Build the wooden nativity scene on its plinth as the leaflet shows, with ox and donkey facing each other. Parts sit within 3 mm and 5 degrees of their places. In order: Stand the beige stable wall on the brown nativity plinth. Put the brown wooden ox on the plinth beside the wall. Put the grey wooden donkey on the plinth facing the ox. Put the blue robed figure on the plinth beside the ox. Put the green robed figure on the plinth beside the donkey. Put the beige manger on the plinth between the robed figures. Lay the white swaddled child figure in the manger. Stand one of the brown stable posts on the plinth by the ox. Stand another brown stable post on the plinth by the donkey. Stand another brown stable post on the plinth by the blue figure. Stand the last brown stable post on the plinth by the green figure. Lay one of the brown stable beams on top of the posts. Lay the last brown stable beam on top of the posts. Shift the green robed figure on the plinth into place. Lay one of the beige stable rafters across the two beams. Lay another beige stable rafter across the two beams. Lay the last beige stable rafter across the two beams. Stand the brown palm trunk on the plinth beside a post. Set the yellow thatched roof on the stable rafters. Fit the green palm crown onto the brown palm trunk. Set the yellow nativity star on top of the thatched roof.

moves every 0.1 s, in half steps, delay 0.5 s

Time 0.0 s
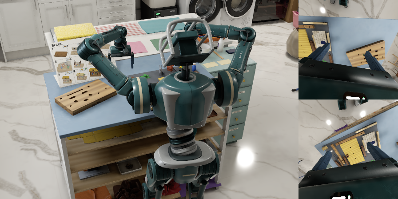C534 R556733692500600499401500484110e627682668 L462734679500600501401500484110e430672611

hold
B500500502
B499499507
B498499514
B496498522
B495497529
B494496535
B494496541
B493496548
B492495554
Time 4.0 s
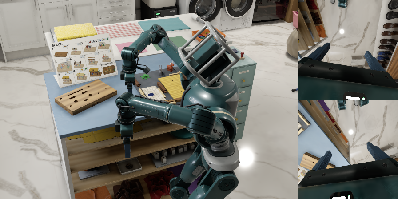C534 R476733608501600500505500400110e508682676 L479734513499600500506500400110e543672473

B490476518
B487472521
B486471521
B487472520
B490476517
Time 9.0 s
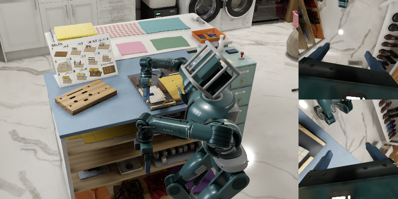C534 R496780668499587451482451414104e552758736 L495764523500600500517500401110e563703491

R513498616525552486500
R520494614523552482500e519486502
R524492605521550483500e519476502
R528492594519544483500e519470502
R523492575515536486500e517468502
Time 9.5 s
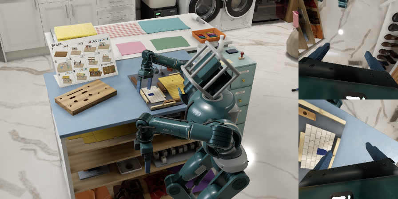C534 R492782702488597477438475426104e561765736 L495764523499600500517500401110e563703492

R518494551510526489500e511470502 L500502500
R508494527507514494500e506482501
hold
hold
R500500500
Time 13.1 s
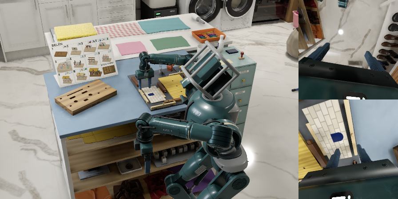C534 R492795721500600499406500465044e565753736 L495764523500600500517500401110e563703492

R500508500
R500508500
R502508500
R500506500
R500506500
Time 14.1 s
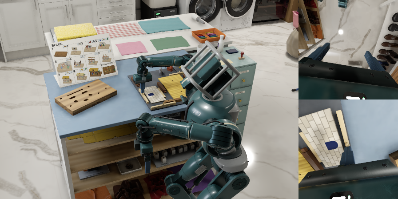C534 R490799717500600500406500465000e562753736 L495764523499600500517500401110e563703492

hold
R500504500
R500506500
R500506500
R500506500
R500506500
R500500500
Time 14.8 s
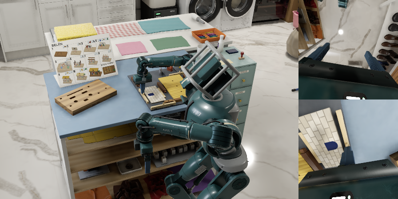C534 R490799717500600500406500465000e562753736 L495764523500600500517500401110e563703492

hold
hold
hold
hold
hold
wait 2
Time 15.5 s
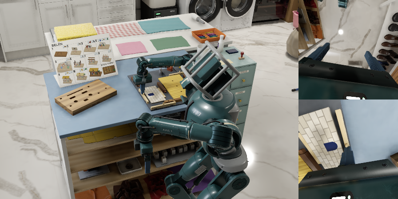C534 R490801717500600500406500465000e562753736 L495764523499600500517500401110e563703492

R500502500
R501504496
R504504491
R506504488
R506504488
R504504489
R503504487
R505502487
R506502488
R504502489
R504502489
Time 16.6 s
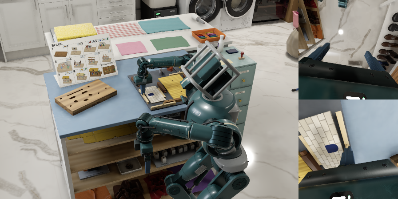C534 R491801715500600500406500465000e563753737 L495764523499600500517500401110e563703492

R504502489
R504502489
hold
R501502498
hold
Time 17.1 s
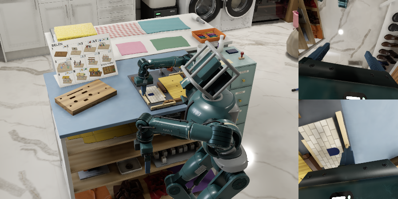C534 R492801712500600500406500465000e563753736 L495764523499600500517500401110e563703492

hold
R500496500
R500490500
R500480500
R500474500
R500476500
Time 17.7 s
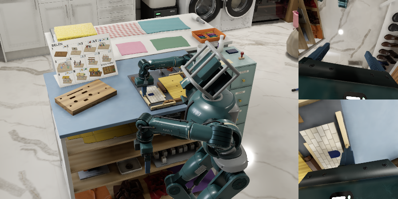C534 R493801710500600500406500465000e563752736 L495764523499600500517500401110e563703492

R500484500
hold
R498498500
hold
hold
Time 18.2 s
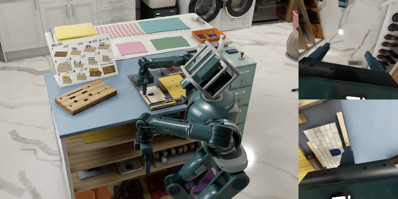C534 R493797710500600500406500465000e562752736 L495764523500600500517500401110e563703492

R504500507500500500540
R506500515500500500540
R508498527500500500540
R510498535500500500540
R513498540500500500540
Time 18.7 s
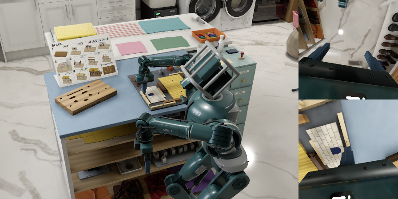C534 R492795710500600500406500465000e562753736 L495764523500600500517500401110e563703492

R514496544500500500540
R514496544500500500540
R514498544500500500540
R514498544502500500540
R514498544502500500540e516504498
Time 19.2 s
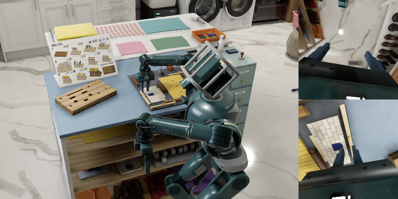C534 R494794716500600500406500465029e565752736 L495764523500600500517500401110e563703492

R514498542500500500536e516508498
R511498539
R509498529
R506498519
hold
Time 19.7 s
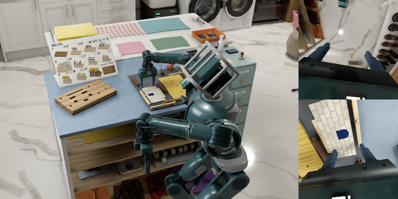C534 R498793729500600500406500465079e573752736 L495764523499600500517500401110e563703492

hold
R500500500
hold
hold
hold
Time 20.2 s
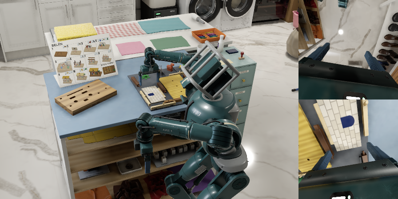C534 R501793737500600500406500465110e575752735 L495764523499600500517500401110e563703492

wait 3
R500508500
R500518500
R500530500
R498538500
R500536500
R500528500
R500518500
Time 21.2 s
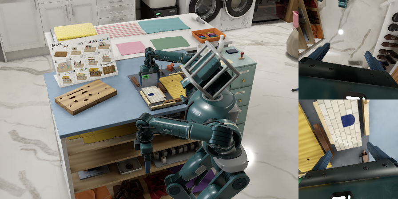C534 R501794737500600500406500465110e575752735 L495764523500600500517500401110e563703492

R500510500
hold
R500502500
hold
hold
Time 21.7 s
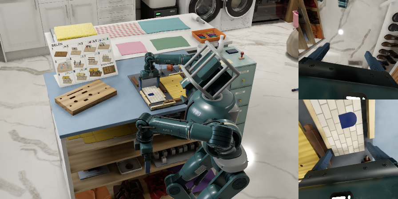C534 R501803737500600500406500465110e576752735 L495764523499600500517500401110e563703492

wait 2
R500502500
hold
R500504500
R500504500
R500504500
R500504500
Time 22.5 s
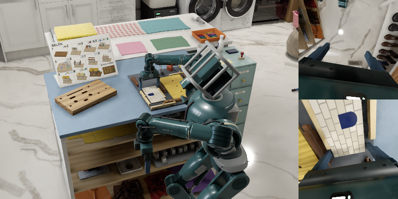C534 R501804737500600500406500465110e576751735 L495764523500600500517500401110e563703492

R500504500
R500504500
R500500500
hold
hold
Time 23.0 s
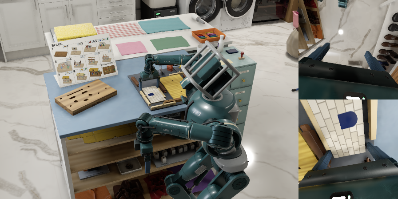C534 R501805737500600500406500465110e576751735 L495764523499600500517500401110e563703492

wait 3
R500500500500500500460
R500500500500500500460
R500500500500500500460
R500500500500500500460
R500500500500500500490
R500500500500500500490
R500500500500500500490
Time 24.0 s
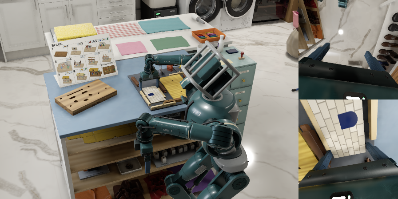C534 R501805737500600500406500465102e576751735 L495764523500600500517500401110e563703492

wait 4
R500492500 L498512492500508508460
R500482500 L496526484500516516460
R500468498 L494544473502528528460
R500458498 L493558469503538538460
R496450493500500498500 L496562474506544544460
R491448486501500496500 L503556485510544545460
R485458481501500494500 L511540495511536537500e569612451
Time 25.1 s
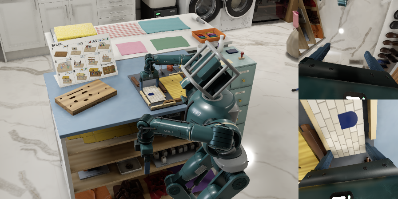C534 R501803737500600500406500465099e576751735 L494767522494600500511501401098e565705489

R482468477501500494500 L515526505508526527500e555594471
R480472478498498492500 L516520509509522521500e544598479
R482472475498498492500 L518522508508522519500
R484476477501500494500 L517518510508520517500e516660496
R486482483501500496500e468504503 L517512512507514513500e504648509
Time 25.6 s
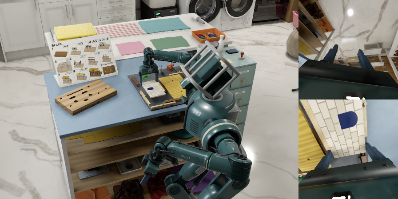C534 R499792735502600501406502465099e573751736 L494781516462591514475505403057e579725474

R486486485499500496500 L516508515506512509500e498614519
R489486486499500496500 L517508510506510507500
R491484486499500496500 L516506509506510509500
R488484484499498496500 L516508509506510509500
R488484484501498496500 L515508511506510509500
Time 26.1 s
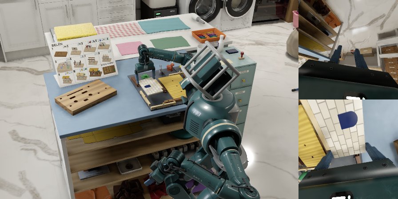C534 R494784728508600501407508464099e561752736 L499786519449580531454505411040e590767470

R489484486501500496500 L515506511506510509500
R488484484499500496500e485470495 L515506511504510509500e509522514
R485486481e483474496 L507504513500512510500e508528515
R482482477500496498500e478474495 L501502514500512510500e500526516
R480484478500496498500e478478495 L497502515500510510500e499518513
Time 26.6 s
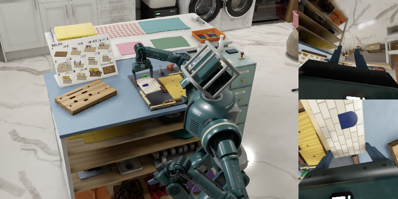C534 R491780724512599501408512463099e554750736 L503787522445573540445505417040e593786476

R483486481e482478494 L498506517498510509500
R483486481500498498500e482472492 L498504517498510511500
R483484479500496498500 L497502515498510511500
R477486470500494500500 L487502522495512513500
R460480450499490504500e478406466 L452500540485518522500
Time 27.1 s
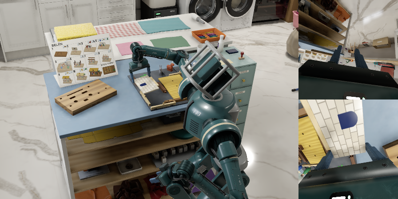C534 R488776720515599501408514462099e550745735 L505788525444568547437501422040e595793480

R441478430497486507500 L425500556474524531500e428466472
R432478421498482509500 L418498564473524533500e408482484
R434482421496482511500 L425494573475520533500e399512509
R436480420496482511500 L435488585479518532500e396532530
R438478420496482511500 L444484595481520531500e396540547
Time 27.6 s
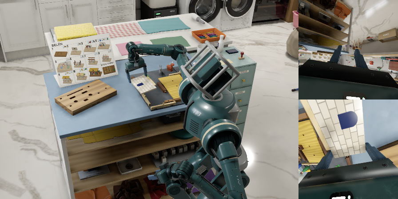C534 R482773713515599502410515459099e546734732 L502789531441563550430490430040e595796481

R438480420496484511500e450476452 L449482600482518531500e398538556
R444482429496484509500e455484457 L454480603482518531500e403532561
R459486448496488507500 L461480606482518531500
R476488467497494505500 L470478608485518532500
R491494486499496502500 L485474610487518534500
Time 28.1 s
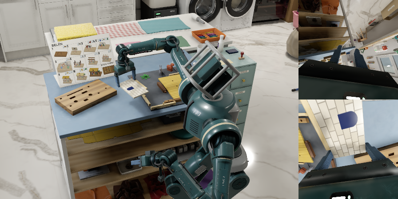C534 R463766689506600502418506443099e530713715 L481787553433556549426451454040e565797484

R497498497 L497472610489518533500
L503470610489518533500
L507468611490518535500
L513466610490520535500e461510571
L521464608492520537500e466508567
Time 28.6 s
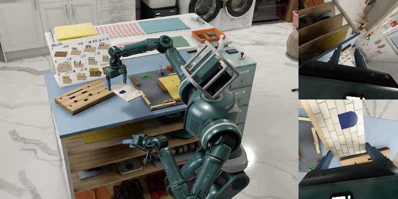C534 R453763677501600500423501436099e522710708 L472782579427544553436428473040e545803497

L532460603495520540500e473504560
L540460600495522540500e478500554
L544458592495522540500
L542462583496520536500
R500500500 L533472562498514527500
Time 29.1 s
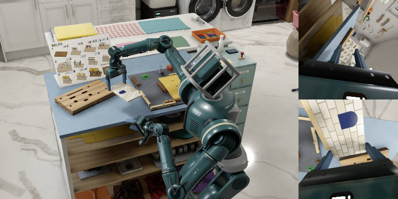C534 R453763677500600500424500436099e522709707 L473774609426526562460409491040e531805516

L522482540500510516500
L510492518500506508500
hold
hold
hold
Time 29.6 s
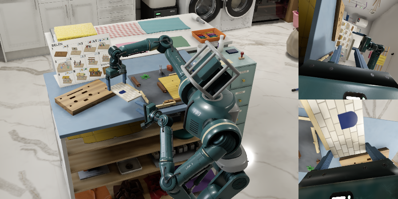C534 R453763677500600500423500436099e522709707 L484764634434504575494400500040e525805531

hold
hold
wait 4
L497498505500498500486
L493498512
L488498519
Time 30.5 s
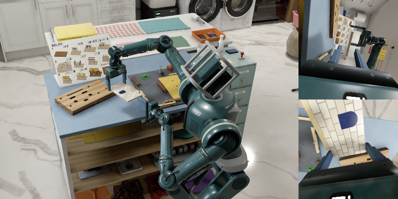C534 R453763677500600500423500436099e522709707 L486762638436500577500400500040e523804534

L485496524501500498500
L482496527
L480496527
L481498525
L483498523
L482500521
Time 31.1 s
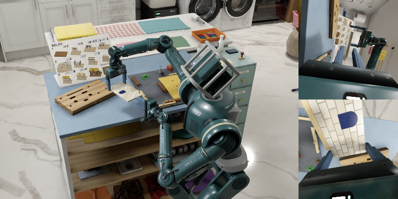C534 R453763677500600500423500436099e522709707 L483761641435500576499400500026e522803538

L484500520
L487500515
L492500508
L497500503
hold
